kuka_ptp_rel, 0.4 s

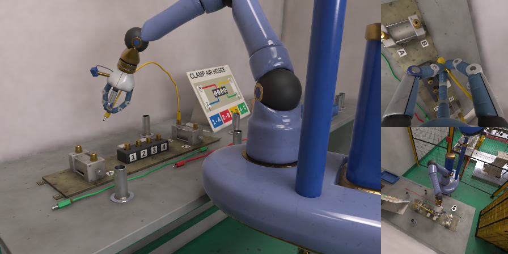R joints 44 37 61 106 -52 36 105, 609 35 189, 44 10 -89, 43 -89 11, 6, tips 0 -9 143, 14 1 144, -10 2 143. Torso joints 593. Base. Camera -154 749 428, 51 -81 -29, -85 -53 -1

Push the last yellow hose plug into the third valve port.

PTP_REL {A1 -7.43, A2 -13.42, A3 -8.29, A4 12.83, A5 -18.03, A6 1.21, A7 12.11}
GRIP(0.0)
SET_index({index_x -1.0, index_y 1.0, index_z -0.1})
SET_middle({middle_x -0.9, middle_y 0.2, middle_z 0.0})
